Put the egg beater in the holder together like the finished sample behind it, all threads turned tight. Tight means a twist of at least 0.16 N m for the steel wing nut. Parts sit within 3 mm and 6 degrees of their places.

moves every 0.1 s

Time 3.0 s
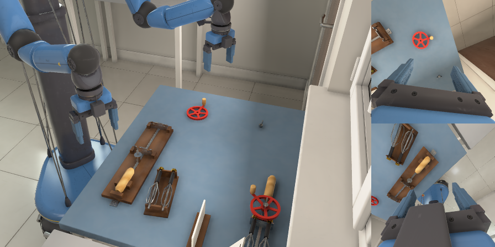C539 R437671452500600500419500441094e380629505 L529671549500600500581500559094e462637585

hold
B500500495
B499502484
B498503469
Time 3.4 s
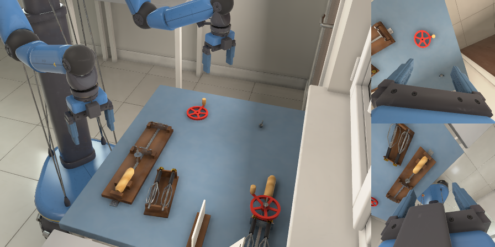C539 R433671450500600500417500444094e378629505 L528671544500600500583500556094e462637583

B498504455
B498505443
B497507435
B497507432
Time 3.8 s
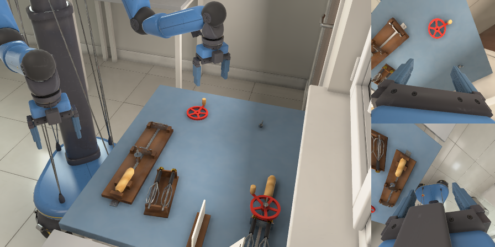C539 R408671444500600500408500460094e366629507 L519671519500600500592500540094e461637571

B497507432
B497506437
B497505445
B498504456
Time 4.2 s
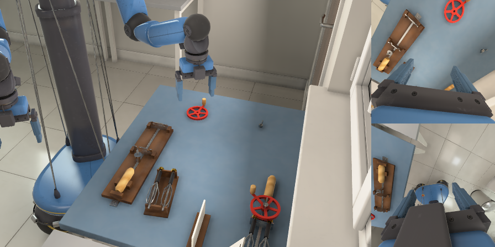C539 R383671443500600500403500477094e352629513 L505671497500600500597500523094e458637557

B499503470
B500502486
hold
hold
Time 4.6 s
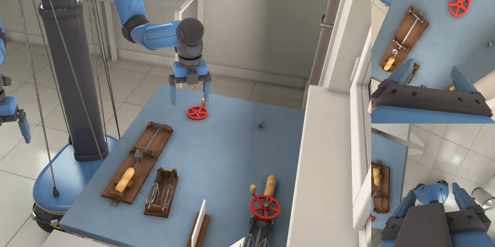C539 R378671443500600500402500481094e348629515 L502671492500600500598500519094e457637553

hold
hold
hold
hold
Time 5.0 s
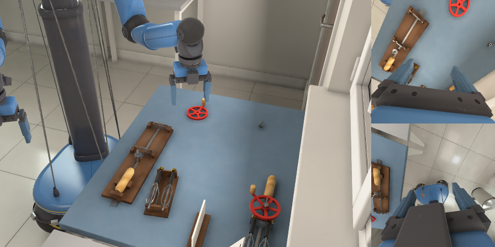C539 R378671443500600500402500481094e348629515 L502671492500600500598500519094e457637553

L500500500
hold
hold
hold
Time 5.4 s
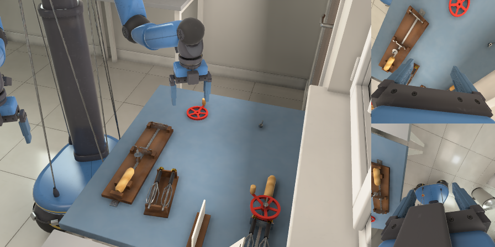C539 R378671443500600500402500481094e348629515 L502671492500600500598500519094e457637553

R500503500e500503500 L500502500e500503500
R500509500e500509500 L500509500e500509500
R500516500e500516500 L500516500e500516500
R500522500e500520501 L500522500e499520501
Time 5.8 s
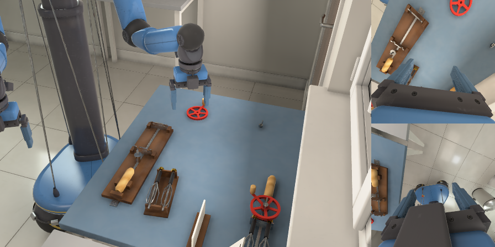C539 R378677443500600500402500481094e349633515 L502676492500600500598500519094e457641553

R500525500e499521501 L500525500e499521501
R500522500e500521501 L500522500e499521501
R500520500e500521500 L500521501e500521500
R500519500e500521500 L500519501e500521500
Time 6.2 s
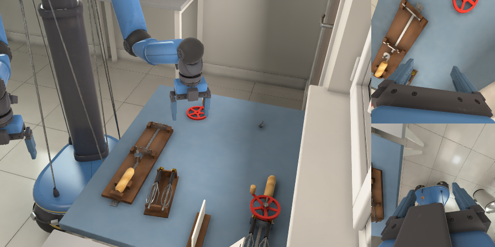C539 R378687443500600500402500481094e348642515 L502687492500600500598500519094e457650553

R500520501e500521500 L499520500e500521500
R500520500e500521500 L500520500e500520500
R500520500e500520500 L500520500e500520500
R499520500e500520500 L500520500e500520500
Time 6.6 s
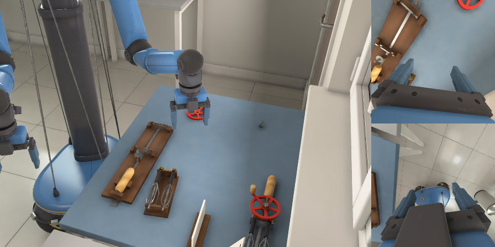C539 R378696443500600500402500481094e348652515 L502696492500600500598500519094e457660554

R499517500e500520500 L500517500e500520499
R500512500e500518499 L500512500e501518498
Re501510499 Le501510499
hold
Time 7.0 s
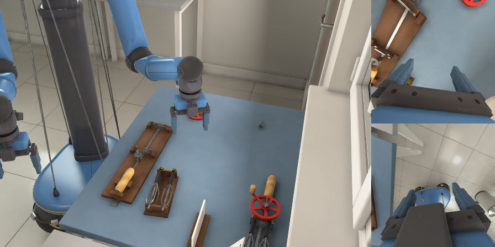C539 R378700442500600500402500481094e349659515 L502700492500600500598500519094e457667553

hold
hold
hold
L494502491500502500460
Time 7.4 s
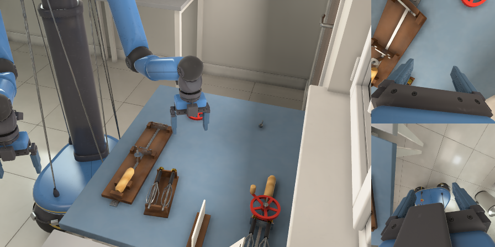C539 R378700443500600500402500481094e349658515 L502700492500600500598500519094e457667553

L487505480500505500460
L480507467500509500460
L474508457500511500500
L471509452500512500500
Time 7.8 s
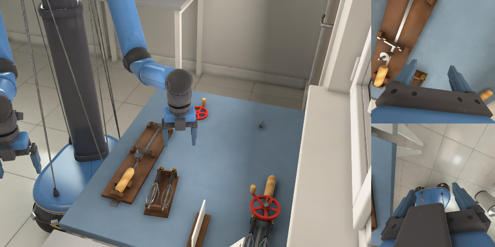C539 R378700443500600500402500481094e349658515 L492704476500600501600500505071e456664546

L470510450499513500460
L470510451499513500462
L473509456499512500500
L480507468499509500500
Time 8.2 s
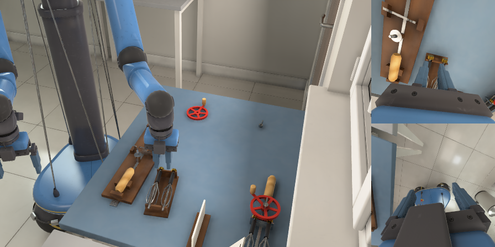C539 R378700443500600500402500481094e349658515 L480708456500600501599500486026e454657532

L488506481499505500500
R500500501 L495504491
hold
hold
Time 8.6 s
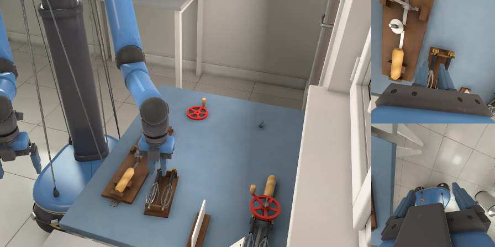C539 R378700443500600500402500481094e349659515 L478710452500600500599500483026e453654528

hold
L500507500500501500500
L499515500500502500500
L499516501
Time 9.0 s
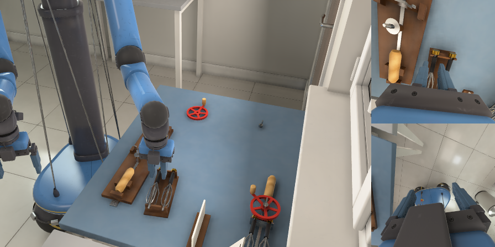C539 R378700443500600500402500481094e349659515 L478714452500600500598500482026e453654528

L500514501
L500509500
L500502500
hold
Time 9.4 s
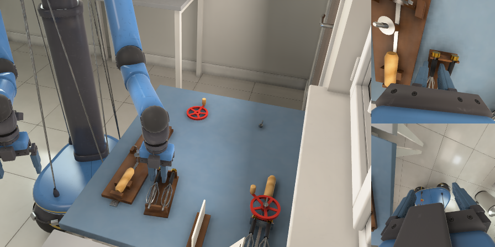C539 R378700443500600500402500481094e349659515 L478717452500600500598500482026e453654528

L500499500500500500474
hold
hold
hold
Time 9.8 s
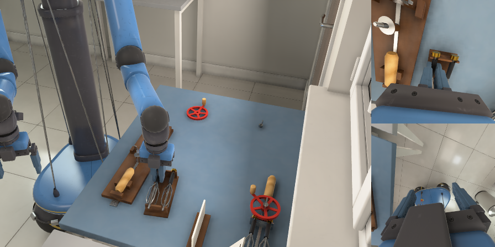C539 R378700443500600500402500481094e349659515 L478717452500600500598500482011e453654528

hold
L500500501
hold
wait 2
L500489500
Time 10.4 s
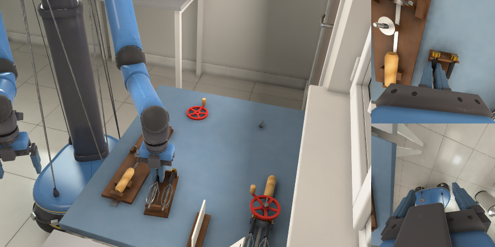C539 R378700443500600500402500481094e348659515 L478716453500600500598500482011e453654528

L500477501
L497471506500495500500
L495473512500488501500
L494481514500477501500
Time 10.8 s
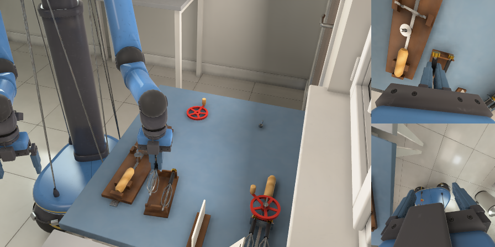C539 R378700443500600500402500481094e349659515 L476705456500600499600500495011e452656531

L495490513501467500500
L494496513501463500500
L494497513500462500500
L493498516500462500500
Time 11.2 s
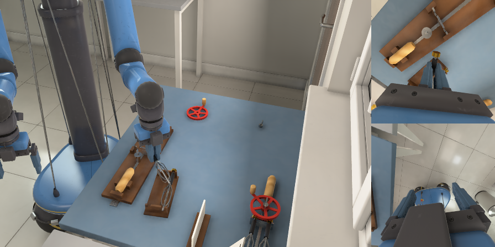C539 R378700443500600500402500481094e349659515 L474703462500600500587500549011e450660536

L493498517500462500500
L492499517500462500500
L492499517500462500500
L493499518500462500500
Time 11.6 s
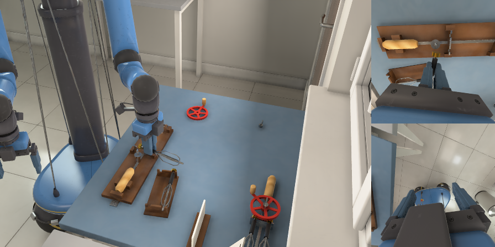C539 R378700443500600500402500481094e349659515 L470702469500600500545500589011e447664542

L493498518500462501500
L493498517500462501500
L493499517500462500500
L492499517498462500500
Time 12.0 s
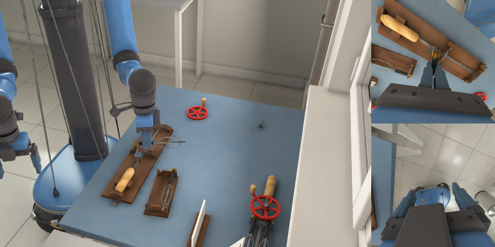C539 R378700443500600500402500481094e349659515 L467702477500600499488501599011e445667549

L492499517497462500500
L492499517497462500500
L493499516497462501500
L493499516497462502500
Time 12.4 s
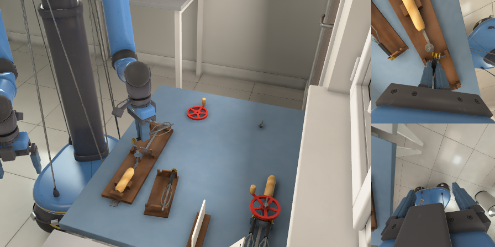C539 R378700443500600500402500481094e349659515 L464701484501600494435505576011e442671558

L493500516498463502500
L493502515499464502500
L494506513501466502500
L496513510504479502500
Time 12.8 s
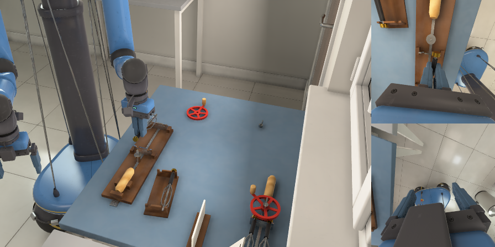C539 R378700443500600500402500481094e349659515 L461703490501600495406503534011e440673565

L498517507506493502500
L499513504505499502500
L500507501
L500503500
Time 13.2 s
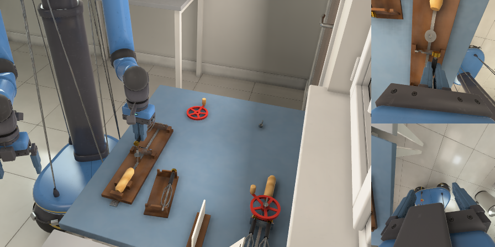C539 R378700443500600500402500481094e349659515 L461708492499600500405499532011e440673565

hold
L499500501
hold
L500500500
hold
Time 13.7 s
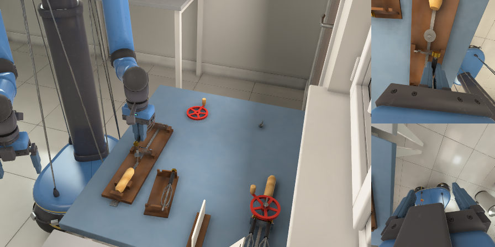C539 R378700443500600500402500481094e348659515 L461709492499600500405499532011e440673565

L500501500
L500504500500500499500
L500508500
L500510500
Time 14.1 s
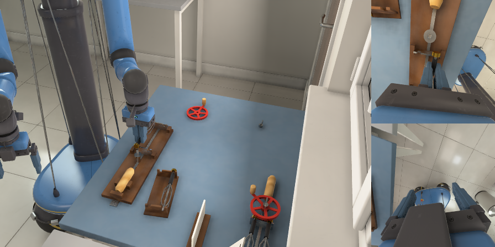C539 R378700443500600500402500481094e349659515 L461711492500600500405500532011e440673566

L500510501
L500509501
L500507500
L500504500
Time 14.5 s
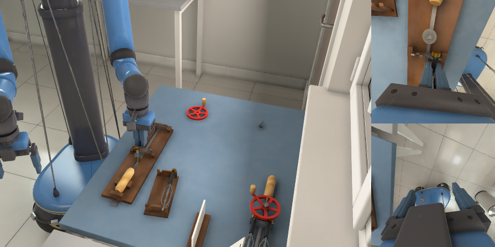C539 R378700443500600500402500481094e349659515 L461715492500600500405500532011e439673567

hold
hold
L500501500500500500515
hold
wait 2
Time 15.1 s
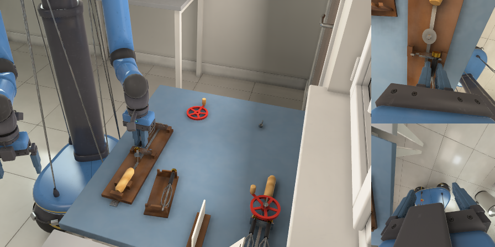C539 R378700443500600500402500481094e348659515 L461715492500600500405500532023e439673567

hold
hold
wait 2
L502488498500501500500
L504479495500505500500
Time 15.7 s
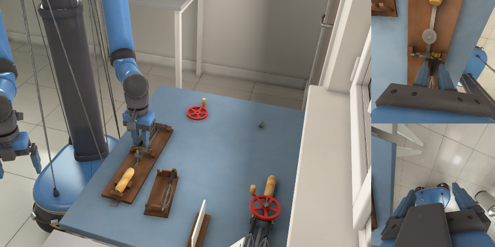C539 R378700443500600500402500481094e348659515 L461713491500600500405500532026e440673566

L507483488500523500500
L511492482500542500500
L515497477500551500500
L516499475500553500500
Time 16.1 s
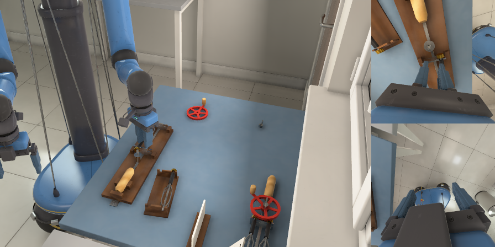C539 R378700443500600500402500481094e348659515 L466709484500600500436500576026e443671558

L516499475500554500500
L517498475500554500500
L517498475500553500500
L516499475500553499500
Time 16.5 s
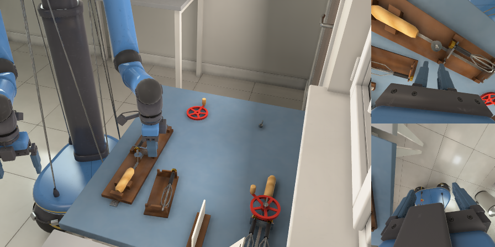C539 R378700443500600500402500481094e349659515 L473708473500600500512500599026e448666546

L516499475499554499500
L517499474499554500500
L517499474500554500500
L516498475500554500500
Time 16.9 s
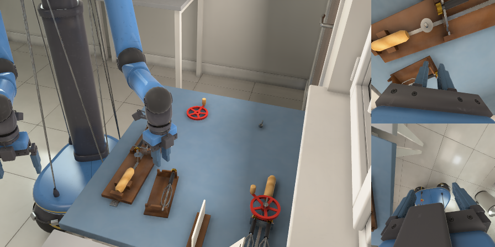C539 R378700443500600500402500481094e349659515 L481708461500600500581500559026e453659536

L516498476500552500500
L515499477499549499500
L511501482499538499500
L507502489500524500500
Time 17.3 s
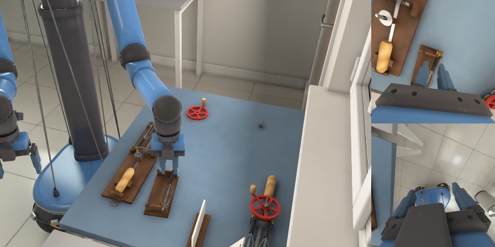C539 R378700443500600500402500481094e349659515 L487709452500600500600500492026e457651526

L504501495500512500500
hold
hold
hold
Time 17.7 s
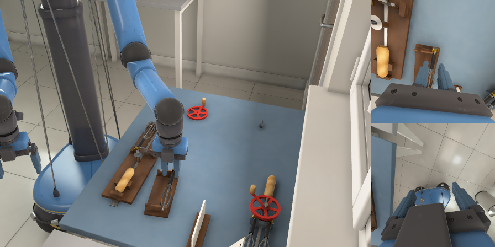C539 R378700443500600500402500481094e348659515 L488709450500600500598500481026e458649525

hold
L499509501
L499517501500499500500
L500518501
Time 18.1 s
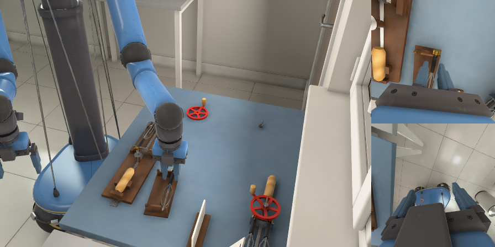C539 R378700443500600500402500481094e348659515 L488714451500600500598500482026e458649525

L500515500
L500509500
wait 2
L500500501500500500474
hold
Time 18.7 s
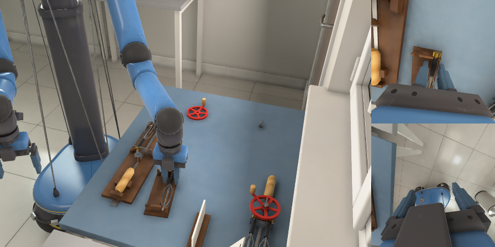C539 R378700443500600500402500481094e349659515 L488717451500600500598500482026e458649524

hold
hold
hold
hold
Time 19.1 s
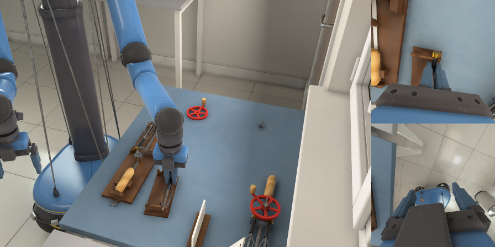C539 R378700443500600500402500481094e349659515 L488717451500600500598500482011e458649524

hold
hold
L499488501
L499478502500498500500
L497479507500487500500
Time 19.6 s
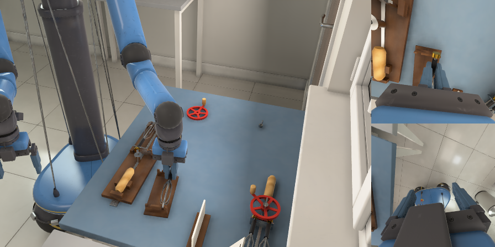C539 R378700443500600500402500481094e349659515 L487711451500600500599500486012e458650525

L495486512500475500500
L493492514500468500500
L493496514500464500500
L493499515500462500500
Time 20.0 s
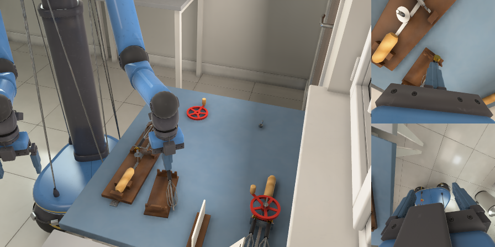C539 R378700443500600500402500481094e349659515 L484708457501600500593500536000e455655531

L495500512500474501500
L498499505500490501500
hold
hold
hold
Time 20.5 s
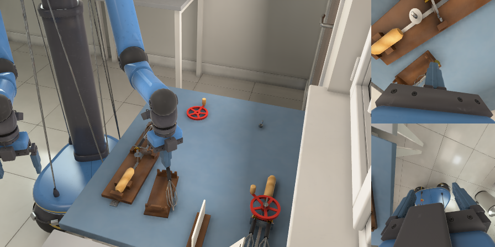C539 R378700443500600500402500481094e349659515 L483708460500600500586500551000e454658534

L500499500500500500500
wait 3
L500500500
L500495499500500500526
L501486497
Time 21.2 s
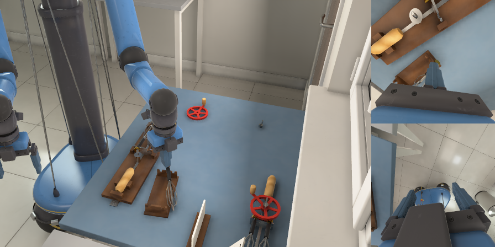C539 R378700443500600500402500481094e348659515 L484707459500600500586500551000e454657533

L502484492503506501500
L503493486508518503500
L504501482511525504500
L504505484510522504500
